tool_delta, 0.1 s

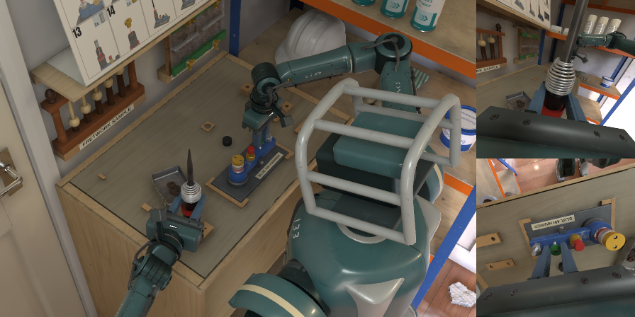R 101 1120 1025, 1 100 -1, -60 0 -80, 20. L -61 1014 750, 32 9 94, 95 0 -33, 35. Base. Camera 2101, 3 76 65, 100 -4 0

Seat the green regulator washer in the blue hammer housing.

R501499502500500500493 L502500500500500500491 B500500500
